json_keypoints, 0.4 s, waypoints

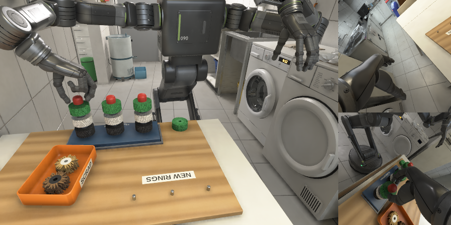R 436 -463 170, 1 0 -100, -27 96 0, 38, tips 15 20 124, 24 73 125, 6 74 126, -10 40 66, -21 39 59. L 482 183 259, 0 0 -100, -100 0 0, 96, tips 15 12 123, 21 -106 124, 4 -106 125, -13 -107 122, -28 -104 102. Base. Camera 1007 -305 421, -85 18 -49, 20 98 1
{"right": {"points": [435.3, -462.5, 289.9, 443.8, -490.5, 170.0, 428.1, -434.7, 169.9], "thumb": [15.1, 20.3, 124.4], "index": [23.8, 72.9, 125.0], "middle": [5.9, 73.8, 125.8], "ring": [-9.9, 40.0, 66.2], "little": [-21.4, 39.3, 59.5]}, "left": {"points": [482.0, 183.0, 378.9, 423.8, 183.3, 259.0, 539.8, 183.3, 258.9], "thumb": [15.1, 12.0, 123.1], "index": [21.1, -105.7, 124.2], "middle": [4.0, -106.2, 125.3], "ring": [-12.5, -106.9, 121.5], "little": [-28.1, -104.4, 102.2]}, "base": [0.0, 0.0, 0.000]}

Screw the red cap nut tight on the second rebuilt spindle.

{"right": {"points": [435.9, -462.8, 289.7, 450.8, -487.8, 169.7, 420.9, -437.7, 169.7], "thumb": [14.4, 20.1, 124.4], "middle": [5.8, 74.5, 125.7], "ring": [-9.9, 40.0, 65.4], "little": [-21.0, 39.1, 58.9]}, "left": {"points": [481.0, 183.4, 379.2, 423.0, 183.5, 259.2, 539.0, 183.4, 259.2]}, "base": [0.2, 0.4, 0.000]}
